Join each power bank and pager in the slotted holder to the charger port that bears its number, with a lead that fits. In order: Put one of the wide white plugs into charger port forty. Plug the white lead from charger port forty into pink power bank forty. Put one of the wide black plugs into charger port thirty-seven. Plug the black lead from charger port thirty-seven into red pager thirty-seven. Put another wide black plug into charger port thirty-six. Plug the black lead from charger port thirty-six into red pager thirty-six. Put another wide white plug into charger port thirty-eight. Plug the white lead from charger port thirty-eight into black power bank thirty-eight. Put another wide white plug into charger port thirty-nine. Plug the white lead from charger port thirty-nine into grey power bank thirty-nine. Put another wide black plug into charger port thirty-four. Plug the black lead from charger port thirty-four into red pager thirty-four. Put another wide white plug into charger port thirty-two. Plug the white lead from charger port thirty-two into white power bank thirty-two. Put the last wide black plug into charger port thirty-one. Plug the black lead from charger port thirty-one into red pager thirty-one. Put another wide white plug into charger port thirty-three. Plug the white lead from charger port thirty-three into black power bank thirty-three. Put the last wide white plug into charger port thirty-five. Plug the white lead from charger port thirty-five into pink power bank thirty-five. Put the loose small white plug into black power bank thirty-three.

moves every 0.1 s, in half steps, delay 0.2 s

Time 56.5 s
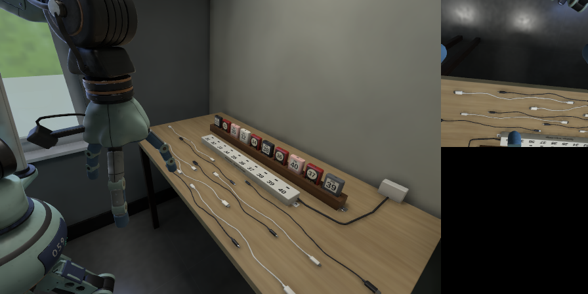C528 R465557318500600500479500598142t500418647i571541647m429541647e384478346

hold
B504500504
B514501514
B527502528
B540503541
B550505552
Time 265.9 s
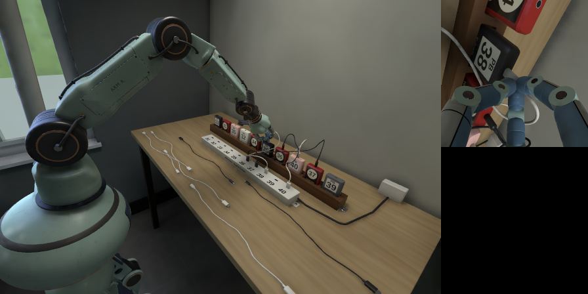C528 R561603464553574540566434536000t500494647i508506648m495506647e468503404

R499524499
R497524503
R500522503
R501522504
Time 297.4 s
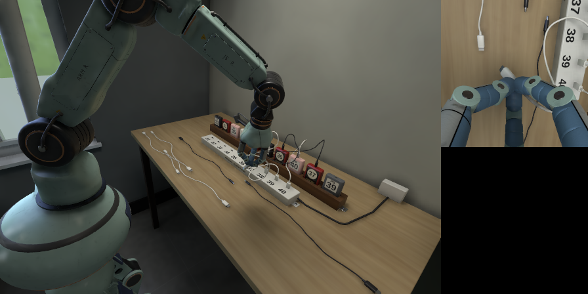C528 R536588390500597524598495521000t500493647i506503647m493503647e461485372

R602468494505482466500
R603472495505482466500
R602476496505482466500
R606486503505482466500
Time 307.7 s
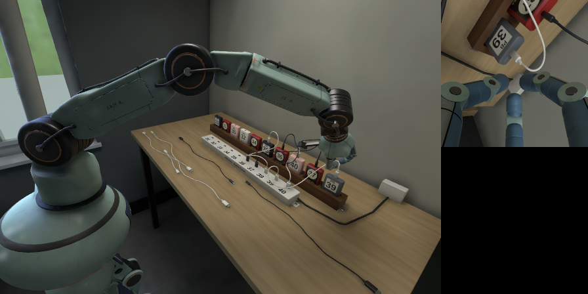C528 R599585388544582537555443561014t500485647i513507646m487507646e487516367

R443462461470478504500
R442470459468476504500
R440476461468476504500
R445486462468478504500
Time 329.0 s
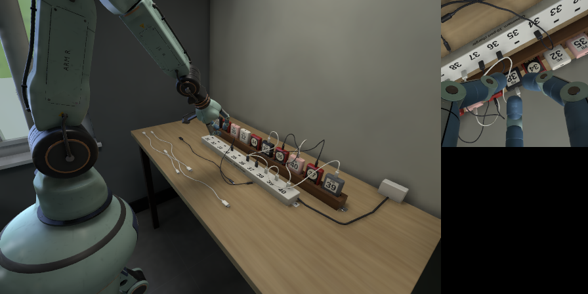C528 R505583437541581542519448583020t500482647i515509647m484509646e435469371

R508512494476472490500
R508512494476472490500
R508514494476472490500
R508512494476472490500
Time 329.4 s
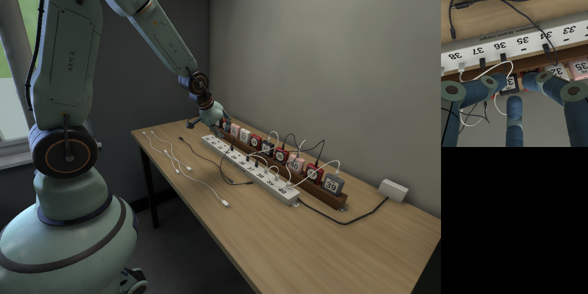C528 R507586436538586534495465594020t500482647i515509647m484509646e438471374

R508512494474472489500
R507512496476474487500
R507510496476474487500
R507510496476474490500
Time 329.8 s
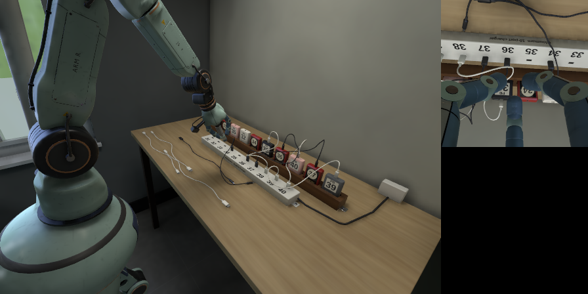C528 R509589434539588526473484595020t500482647i515509647m484509646e440472376

R507512496476474487500
R507512496476476487500
R507512496476474487500
R506512494476474487500
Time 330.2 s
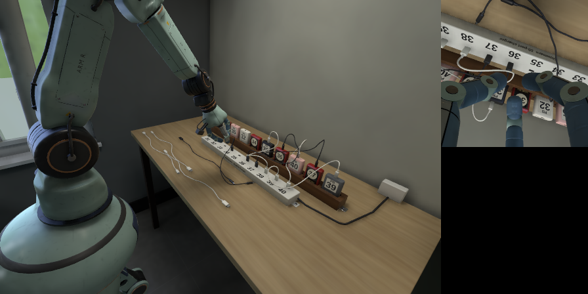C528 R511591433542589519457502590020t500482647i515509647m484509646e441473378

R506512494477476486500
R507512496476476485500
R507512496476474485500
R507514496477474486500
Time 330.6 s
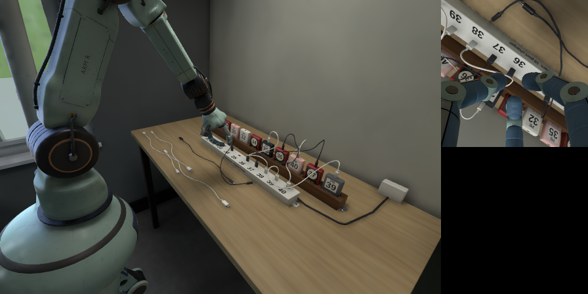C528 R512594432547587511442522578020t500482647i515509647m484509646e443475382

R506514494477474486500
R506514494477474486500
R507514493479474485500
R507516493479472485500
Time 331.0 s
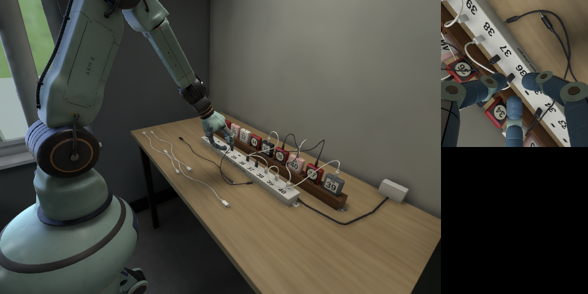C528 R514597431556583506430543558020t500482647i515509647m484509646e444477386

R507518493479472485500
R510518493479474485500
R510518493480472486500
R508520491482472487500
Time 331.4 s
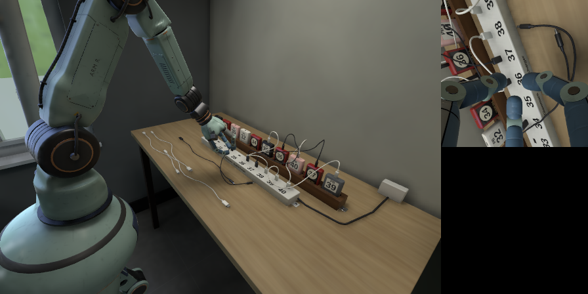C528 R516600429563578505427557537020t500482647i515509647m484509646e446478388

R510524490482470487500
R514528489482470487500
R518538484482468487500
R522550483483470489500
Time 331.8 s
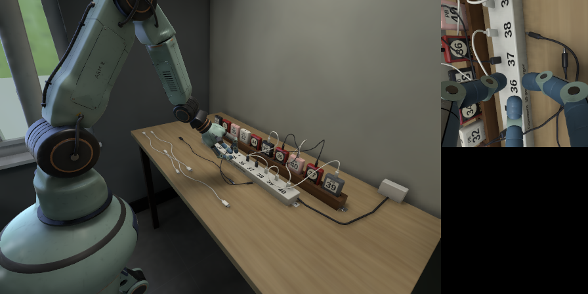C528 R518605427568573509427567512020t500482647i515509647m484509646e449481391

R528570477484474496500
R531580474486480500500
R522554483
R508518494
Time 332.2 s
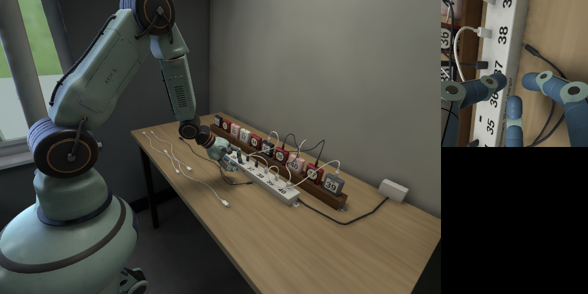C528 R524620422569571514431571487020t500482647i515509647m484509646e463492397

hold
R497500500
R504504499
R534528494500498500500
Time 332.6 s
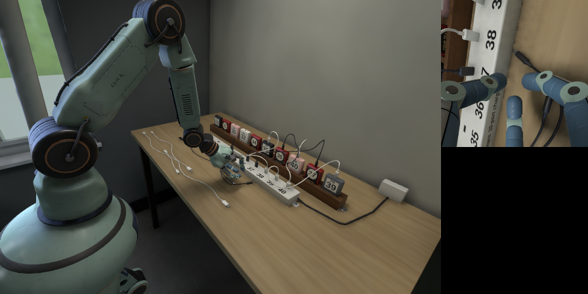C528 R525622422569571514431571486020t500482647i515509647m484509646e465494397

R558548490
R545544491
R517526497
R501516501
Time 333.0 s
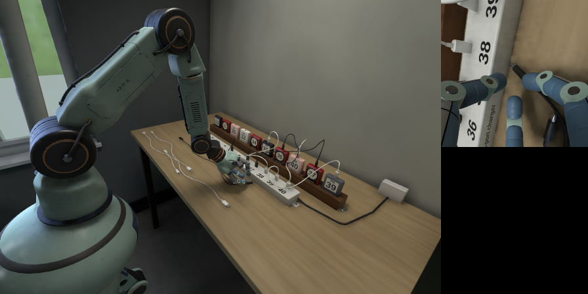C528 R534630420569571515431571485020t500482647i515509647m484509646e472501398

R501512501
R503510500
R503506500
R503502500
